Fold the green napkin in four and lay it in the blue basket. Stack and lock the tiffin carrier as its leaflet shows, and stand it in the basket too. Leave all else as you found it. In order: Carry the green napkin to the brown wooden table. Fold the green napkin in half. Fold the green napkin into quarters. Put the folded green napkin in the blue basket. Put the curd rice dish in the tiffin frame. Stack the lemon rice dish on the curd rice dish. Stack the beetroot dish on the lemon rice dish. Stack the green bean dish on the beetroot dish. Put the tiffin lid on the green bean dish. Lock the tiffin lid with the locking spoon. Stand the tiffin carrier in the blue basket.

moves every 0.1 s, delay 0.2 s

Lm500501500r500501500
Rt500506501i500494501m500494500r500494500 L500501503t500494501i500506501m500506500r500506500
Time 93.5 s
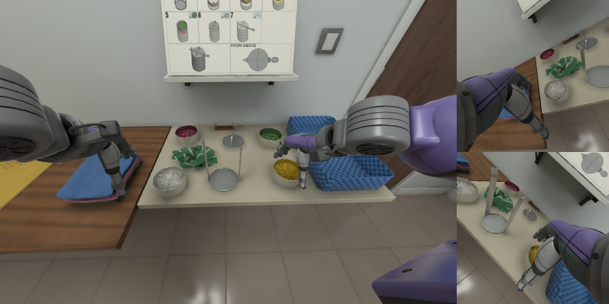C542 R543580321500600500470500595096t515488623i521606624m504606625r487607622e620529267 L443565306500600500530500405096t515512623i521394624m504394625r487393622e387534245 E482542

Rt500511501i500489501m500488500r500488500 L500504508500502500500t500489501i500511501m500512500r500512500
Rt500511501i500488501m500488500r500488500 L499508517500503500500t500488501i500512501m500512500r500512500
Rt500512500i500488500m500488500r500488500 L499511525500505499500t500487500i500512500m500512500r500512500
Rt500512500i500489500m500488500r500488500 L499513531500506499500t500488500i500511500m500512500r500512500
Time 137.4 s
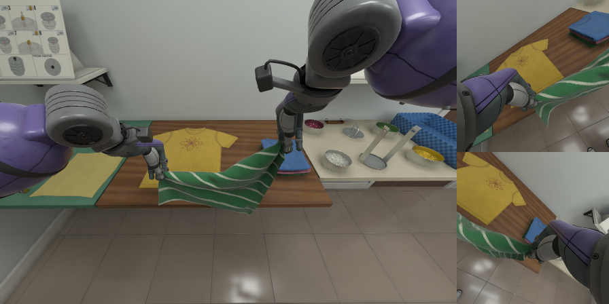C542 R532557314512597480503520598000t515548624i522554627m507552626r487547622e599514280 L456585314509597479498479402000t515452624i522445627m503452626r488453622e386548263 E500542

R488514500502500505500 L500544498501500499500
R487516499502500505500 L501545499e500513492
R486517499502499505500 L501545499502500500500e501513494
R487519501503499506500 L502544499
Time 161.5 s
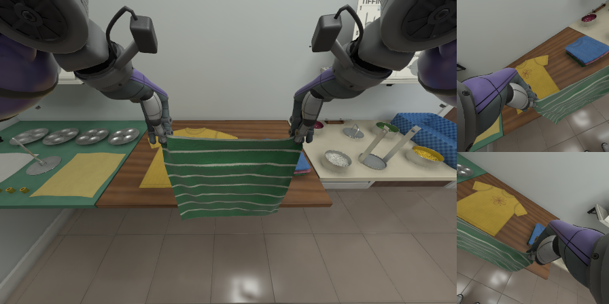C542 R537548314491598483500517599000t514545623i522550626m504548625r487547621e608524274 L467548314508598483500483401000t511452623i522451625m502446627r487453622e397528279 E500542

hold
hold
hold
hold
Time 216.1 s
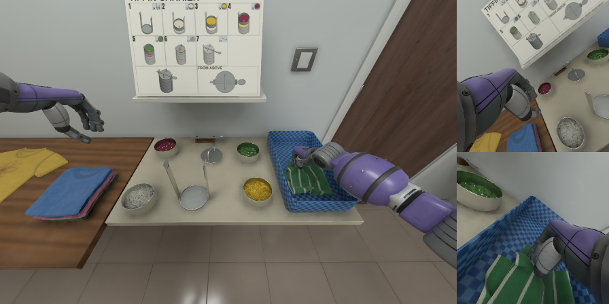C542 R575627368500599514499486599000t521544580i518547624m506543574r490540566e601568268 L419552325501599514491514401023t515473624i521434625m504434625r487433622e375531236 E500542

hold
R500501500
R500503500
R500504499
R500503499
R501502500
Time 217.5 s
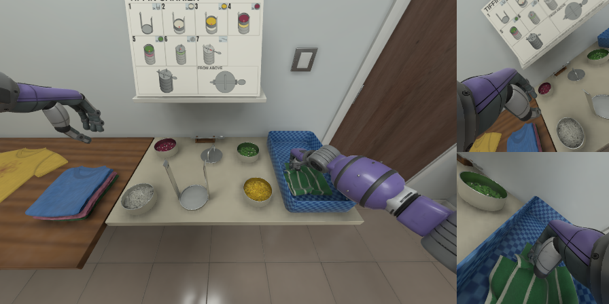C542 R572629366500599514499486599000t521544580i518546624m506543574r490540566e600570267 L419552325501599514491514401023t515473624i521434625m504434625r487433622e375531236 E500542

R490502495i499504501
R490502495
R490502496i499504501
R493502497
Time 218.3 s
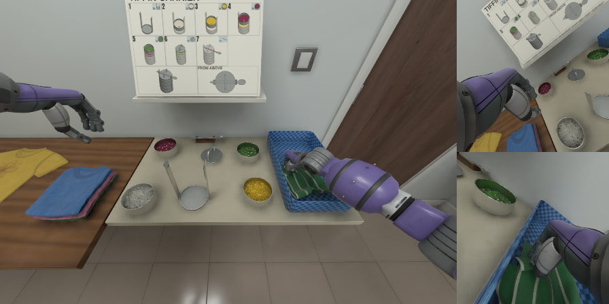C542 R566628364500599514499486599000t521544580i517548625m506543574r490540566e600571266 L419552325501599514491514401023t515473624i521434625m504434625r487433622e375531236 E500542

R506502502
R510502504
R512502505i500501501
R513502505
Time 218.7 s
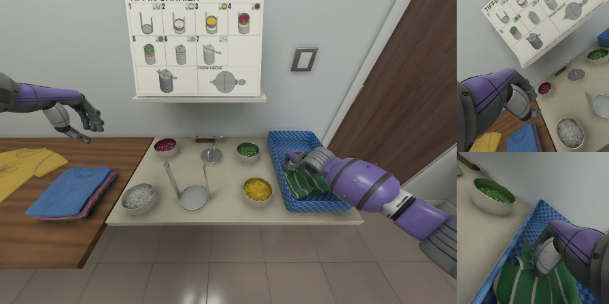C542 R568628365500599514499486599000t521544580i517550625m506543574r490540566e600571267 L419552325501599514491514401023t515473624i521434625m504434625r487433622e375531236 E500542

R513502505
R513502505i500501500
R513501505
R513501504i499503501
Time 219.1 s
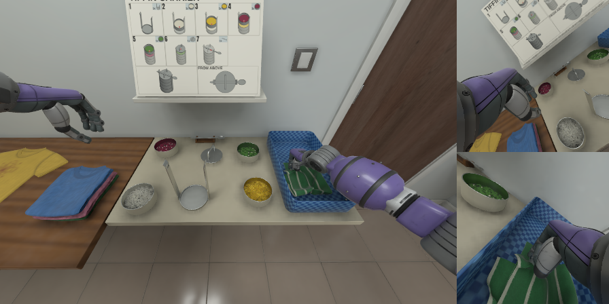C542 R573628367500599514499486599000t521544580i517547624m506543574r490540566e600570267 L419552325501599514491514401023t515473624i521434625m504434625r487433622e375531236 E500542

R512502504
R508501503
R504501502
Ri499503501
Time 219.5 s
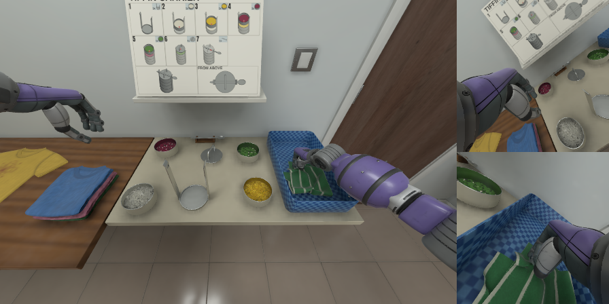C542 R577628368500599514499486599000t521544580i517548625m506543574r490540566e601569268 L419552325501599514491514401023t515473624i521434625m504434625r487433622e375531236 E500542

hold
R500502500
R500497501
R500487502i499501500
R499480502500504501500
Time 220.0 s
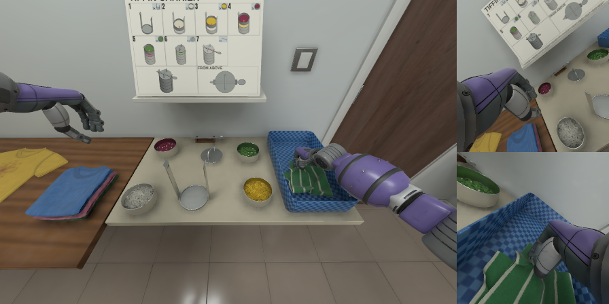C542 R578628368500599514499486599000t521544580i517550625m506543574r490540566e601569268 L419552325501599514491514401023t515473624i521434625m504434625r487433622e375531236 E500542

R497479500499510501500i500498499
R496483498498515501500
R495487497498518501500i500498499
R494490496498519500500i500499500
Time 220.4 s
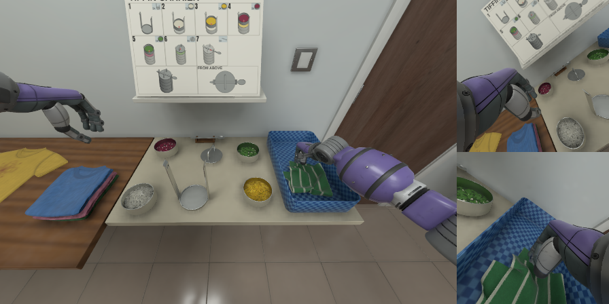C542 R577620368501599512512488598000t521544580i517548624m506543574r490540566e601567269 L419552325501599514491514401023t515473624i521434625m504434625r487433622e375531236 E500542

R494492495498519500500
R495491495498519501500
R495492496498519501500
R495492496498519501500e489499512
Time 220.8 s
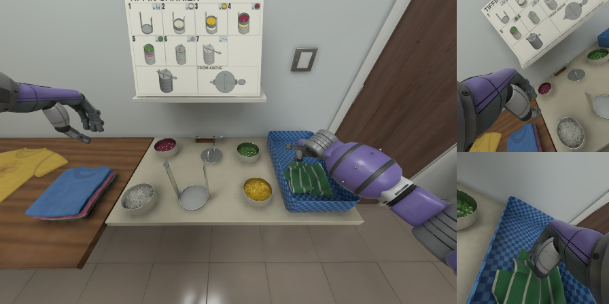C542 R575616366503600509540491591000t521544580i517548625m506543574r490540566e597569271 L419552325501599514491514401023t515473624i521434625m504434625r487433622e375531236 E500542

R495492496498519500500
R495492496498517500500
R496493496498515501500
R498495497498511500500
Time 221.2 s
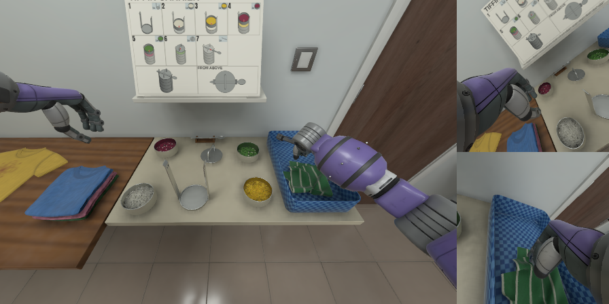C542 R573612364503600506563493577000t521544580i517548624m506543574r490540566e592569276 L419552325501599514491514401023t515473624i521434625m504434625r487433622e375531236 E500542

R499498499499505500500
hold
hold
Ri500501500
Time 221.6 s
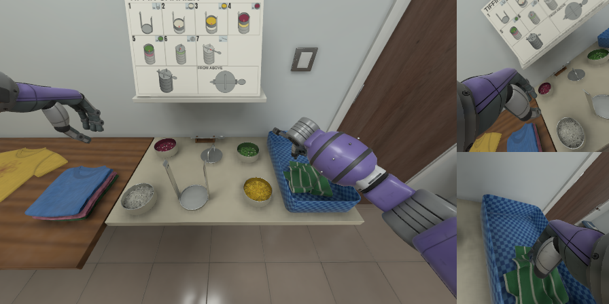C542 R572611364503600504571495570000t521544580i517548624m506543574r490540566e590569278 L419552325501599514491514401023t515473624i521434625m504434625r487433622e375531236 E500542

Rt499501508i499509503m500500504
Rt498492529i499528505m499501520r500498513
Rt495468543i500545503m498522542r498509538
Rt495449534i503543499m498555545r496545554
Rt497454515i502528496m499554529r496562541
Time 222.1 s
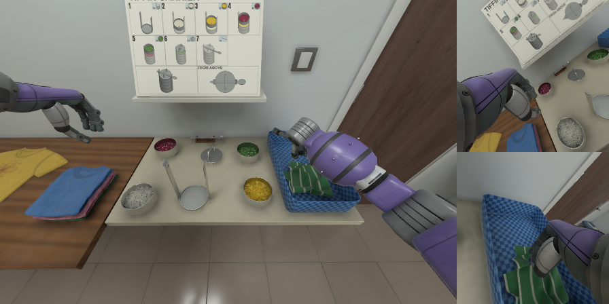C542 R572611364503600504571495571008t519537609i516574629m505545596r490538582e590569278 L419552325501599514491514401023t515473624i521434625m504434625r487433622e375531236 E500542

Rt499471500i504517496m500538509r499551517
Rm500519500r501529500
Rr501513498
hold
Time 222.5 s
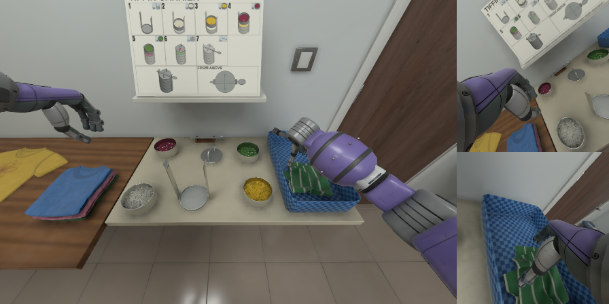C542 R572611364503600504571495571096t516489624i520603625m504601626r487600623e590569278 L419552325501599514491514401023t515473624i521434625m504434625r487433622e375531236 E500542

Rm500501500
Rt499506501i500497501m500497500r500498500
R499501500499501500500t499512501i500491501m500491500r500492500
R499502500499502499500t500515501i500488501m500488500r500488500
R498503500499503499500t500512500i500489500m500488500r500489500
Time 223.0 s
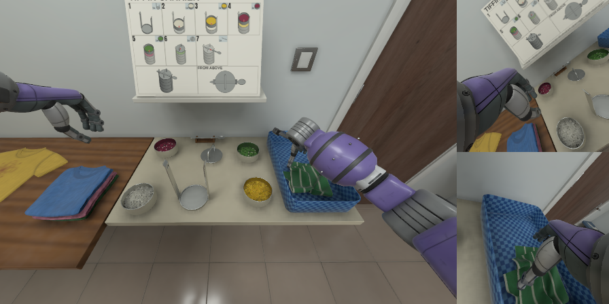C542 R572611364503600503571495570093t515494624i521601626m504603625r487604622e590569278 L419552325501599514491514401023t515473624i521434625m504434625r487433622e375531236 E500542

R499504500499504499500t500511500i500491499m500488500r500489500
R499505500498504499500t500511500i500490500m500488500r500489500
R498506499498505499500t500506500i500490500m500488500r500489500
R497506499497506498500t500505500i500495500m500495500r500496500
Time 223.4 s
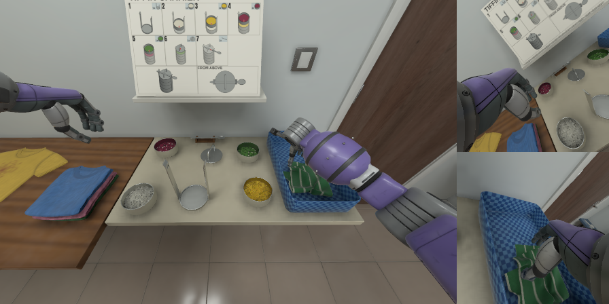C542 R572613364505600501574495567062t515509625i521587625m504587625r487589622e587569279 L419552325501599514491514401023t515473624i521434625m504434625r487433622e375531236 E500542

R497506500497506498500i500496500m500496500r500495500
R497506500498505498500t500508499i500496499
R498506500498505498500t500500499i500498500r500498500
R499505500498505499500t500499500r500499500
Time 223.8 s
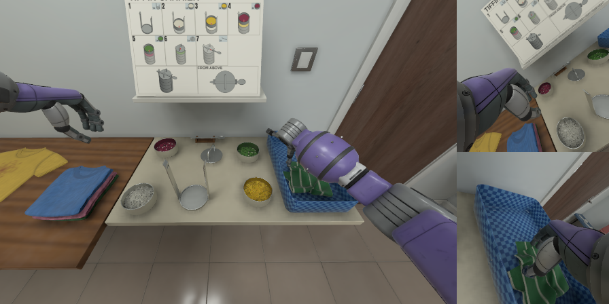C542 R570615363507600497580496560050t515515624i521580625m504580625r487581622e582570282 L419552325501599514491514401023t515473624i521434625m504434625r487433622e375531236 E500542

R499504500498504499500
R499504500499503499500
R499504500499503499500
R499507500
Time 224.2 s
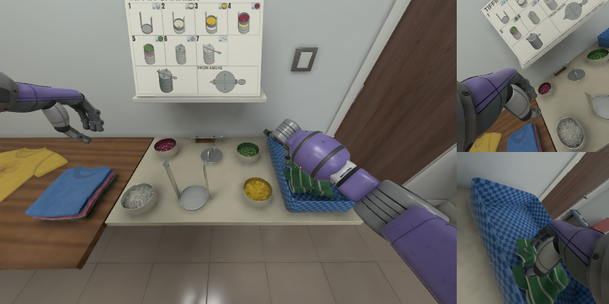C542 R570617363509599494583496555050t515514624i521579625m504580625r487581622e579570284 L419552325501599514491514401023t515473624i521434625m504434625r487433622e375531236 E500542

R499510500
R500514500
R500515500
R500514500
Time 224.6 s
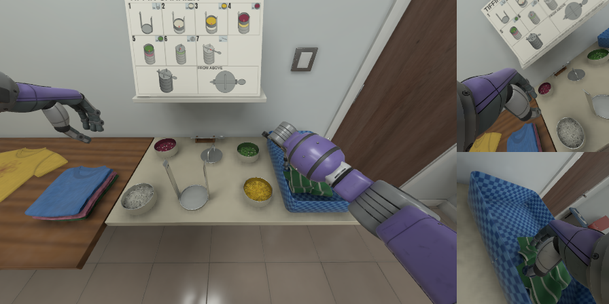C542 R570621363509599493584496554050t515514624i521579625m504580625r487581622e577571284 L419552325501599514491514401023t515473624i521434625m504434625r487433622e375531236 E500542

R500512500
R500507499
R500503500
hold
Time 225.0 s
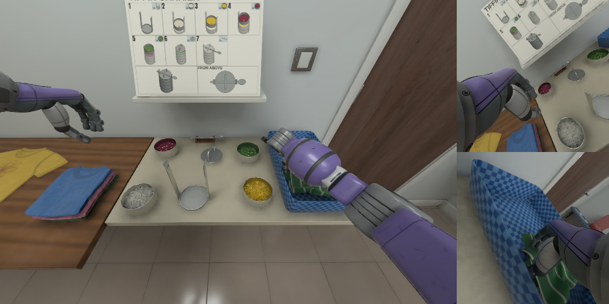C542 R570626363509599493584496554050t515514624i521579625m504579625r487581622e576573283 L419552325501599514491514401023t515473624i521434625m504434625r487433622e375531236 E500542

hold
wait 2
R500502500
R501507499
R500509499
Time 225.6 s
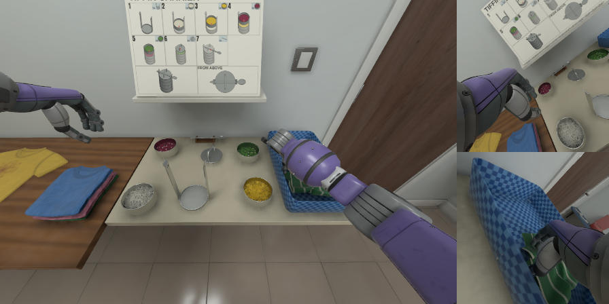C542 R570627363509599493584496554050t515514624i521579625m504580625r487581622e575573284 L419552325501599514491514401023t515473624i521434625m504434625r487433622e375531236 E500542

R500507500
R501507499
R501506499
R501505499
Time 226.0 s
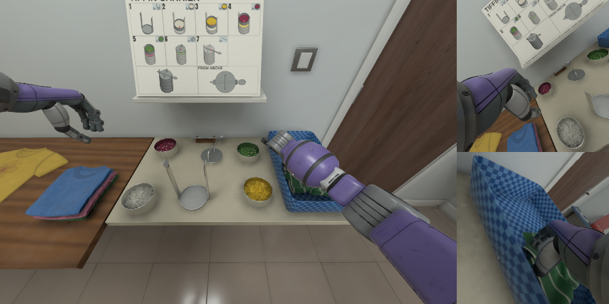C542 R570628363508599493584497554050t514514624i521579625m504579625r487581622e575573284 L419552325501599514491514401023t515473624i521434625m504434625r487433622e375531236 E500542

R500504499
Rt502500501i500501500
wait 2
R501504499500500500500
R501505499499500501500
R501504500499500501500t502499500
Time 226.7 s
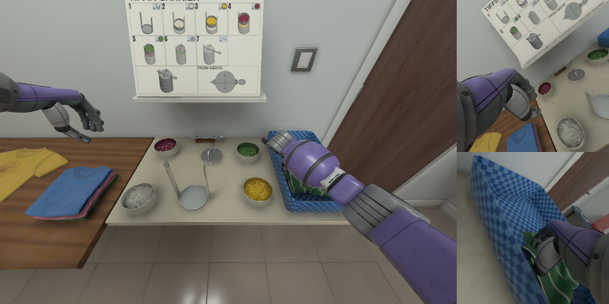C542 R570628363508599493584497554050t514515625i521580625m504579625r487581622e575573284 L419552325501599514491514401023t515473624i521434625m504434625r487433622e375531236 E500542

hold
hold
Rt502500500
R500504499499500500500
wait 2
Rt500501500i500499500m500499500r500495500
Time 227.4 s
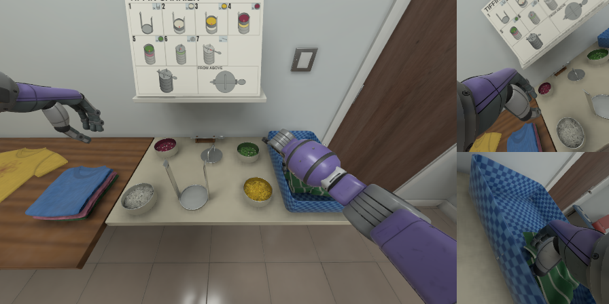C542 R570628363507599492584499554050t515514625i521579625m504579625r487581622e575573284 L419552325501599514491514401023t515473624i521434625m504434625r487433622e375531236 E500542

Rt501513498i500493499m500496499r500493500
Rt502528494i500485498m500492498
Rt504542486i500476495m500487497r500496500
R500504499t504537485i500476494m500486497r500495500
Rt502520492m500488498r500492500
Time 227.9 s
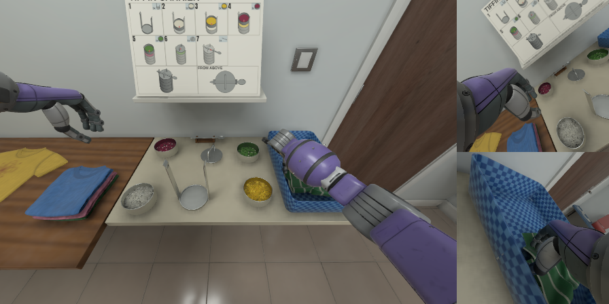C542 R570628363507599492584498554025t516532622i521570624m504574624r487574622e575573284 L419552325501599514491514401023t515473624i521434625m504434625r487433622e375531236 E500542

R500503499500500500500t500508497i499489497m500492499r500491500
Rt499503500i499491499m500497501r500492500
R500504500t499500501i500492499r500494500
Rt499497502i500494499m500499501r500495500
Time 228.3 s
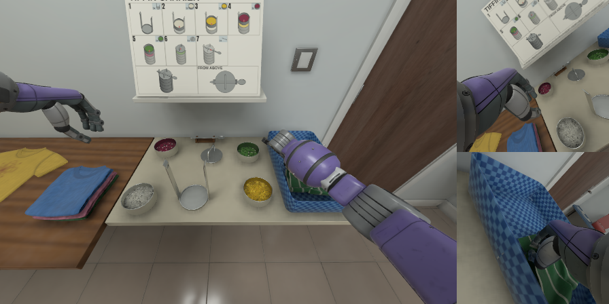C542 R570628363507599492584498554000t518548617i521561623m504561622r487565622e575574284 L419552325501599514491514401023t515473624i521434625m504434625r487433622e375531236 E500542

R500505499t499501501i500493499m500498501r500496500
R500505499500499500500t499500501i500495499
Rt500509497i500491498m500496499r500498499
R499505499499500500500t500509497r500498500
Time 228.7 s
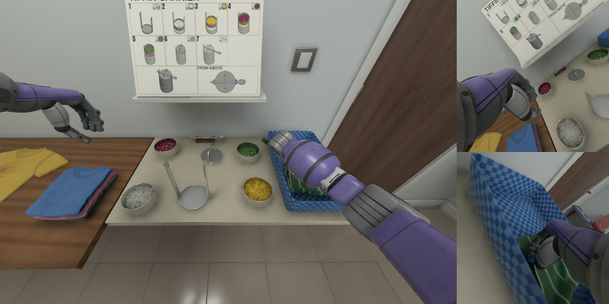C542 R570628363508599493584497554000t517544620i521559624m504559624r487559622e575574283 L419552325501599514491514401023t515473624i521434625m504434625r487433622e375531236 E500542

R499504499t500506498i500493498m500498499r500498500
Rt500503499i500494498r500498500
Rt499500500i500495499m500501501
Rt499497501i500497500
Rt499495502i500499500m500502501r500499500
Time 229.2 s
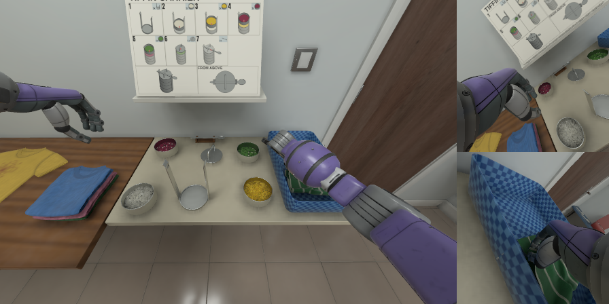C542 R570628363508599493584497554000t516542621i521557624m504558624r487556622e575574284 L419552325501599514491514401023t515473624i521434625m504434625r487433622e375531236 E500542

Rt499495502
Rt499496502i500501501m500501501
Rt499496501i500502501m500501501
hold
Rt500498501i500502501r500499500
hold
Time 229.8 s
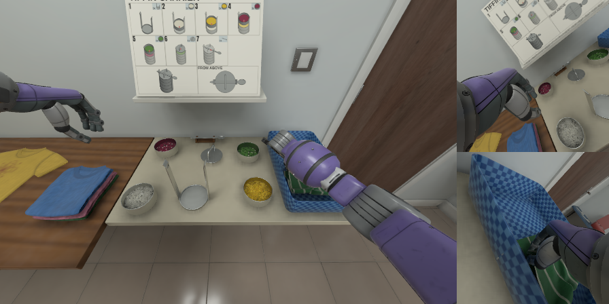C542 R570628363508599493584497554006t515537624i521557624m504559625r487555622e575574284 L419552325501599514491514401023t515473624i521434625m504434625r487433622e375531236 E500542

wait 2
R500502499r500499500
R500500499t500498500
R500500499t500497500i500503501m500501500r500502500
R500499500t500497500i500503501m500502500r500506500
R500498500t500492501i500508501m500507501r500509499
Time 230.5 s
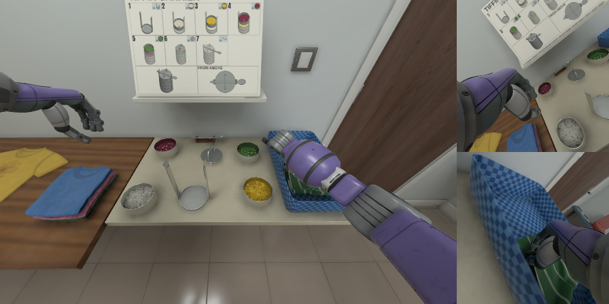C542 R570628363508599492584498554008t515535624i521558625m504559625r487554622e575573283 L419552325501599514491514401023t515473624i521434625m504434625r487433622e375531236 E500542

R501496500t500496500i500504500m500503500r500507500
R502489500t500492500i500508500m500507500r500510500
R503481500500499500500t500499500i500501500m500501500r500504500
R503476501501495500500t500494500i500506500m500506500r500507500
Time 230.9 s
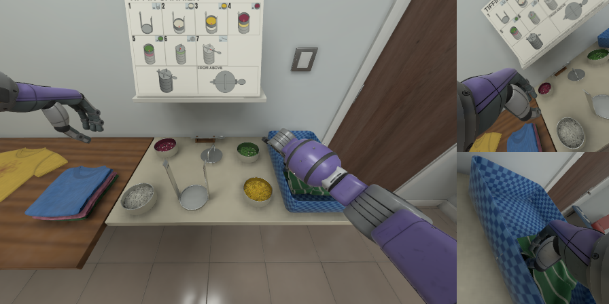C542 R570625363508599492584498554020t515529624i521564625m504565625r487564622e576573283 L419552325501599514491514401023t515473624i521434625m504434625r487433622e375531236 E500542

R504475502502491500500t500495500i500505500m500505500r500505500
R505482504503487500500
R504490505503484501500
R504495505503482501500
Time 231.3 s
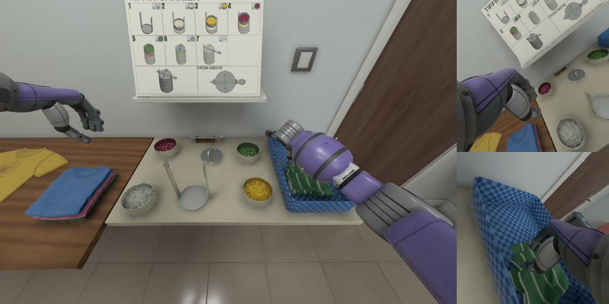C542 R572616364508600496577496564032t515523624i521571625m504571625r487571621e583570282 L419552325501599514491514401023t515473624i521434625m504434625r487433622e375531236 E500542

R504495505504482500500
R504495504504483500500
R504496504503483501500e519494489
R504496505503482501500
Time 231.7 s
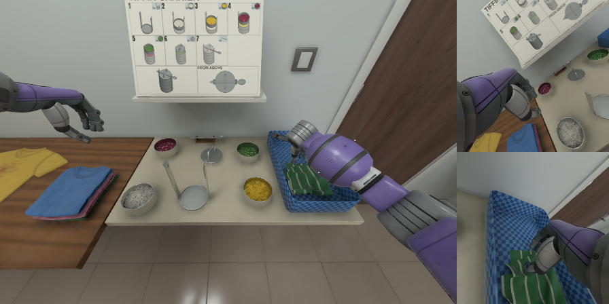C542 R574613366508600503557492581034t515523624i521571625m504571625r487572621e590570277 L419552325501599514491514401023t515473624i521434625m504434625r487433622e375531236 E500542

R504495505504482501500
R504496505504483501500
R505495505504482500500
R505495505504482500500
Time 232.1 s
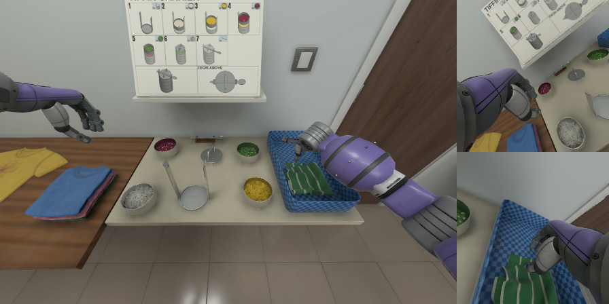C542 R575612369506599510535488593034t515523624i521571625m504571625r487572621e597568272 L419552325501599514491514401023t515473624i521434625m504434625r487433622e375531236 E500542

R504496505503482501500
R504496505503483501500
R505495505504483501500
R505496504504485501500
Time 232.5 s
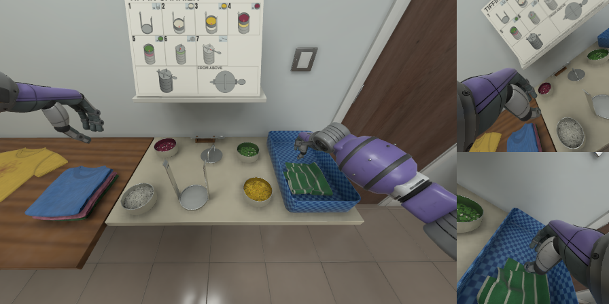C542 R577610371502599516509484598034t515523624i521571625m504572625r487572621e602565269 L419552325501599514491514401023t515473624i521434625m504434625r487433622e375531236 E500542

R504497504503488500500
R501498502501493500500
hold
hold
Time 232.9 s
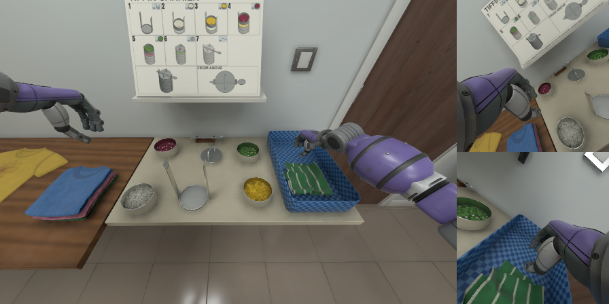C542 R578608373498598520491480597034t515523624i521571625m504572625r487572621e604563268 L419552325501599514491514401023t515473624i521434625m504434625r487433622e374531236 E500542

hold
R498503498498505500500t500494500i500505500m500505500r500506500
R495505497497510499500t500491500i500508500m500508500r500508500
R492507496496514499500
R490507495495516499500t500496500e491504508
